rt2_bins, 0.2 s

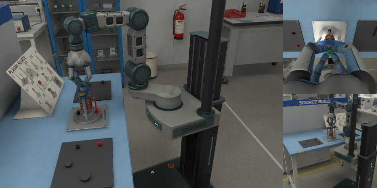R 468 -101 1084, 0 0 -100, -88 -48 0, 20, tips 0 -20 157, 19 0 157, 0 19 157, -20 0 157. Base. Camera 602 934 1552, -34 -81 -47, -92 40 -3

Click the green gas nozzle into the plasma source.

0 128 128 128 128 128 128 205 128 123 128 133 128 128 128 133 128 123 128 128 128 128 128
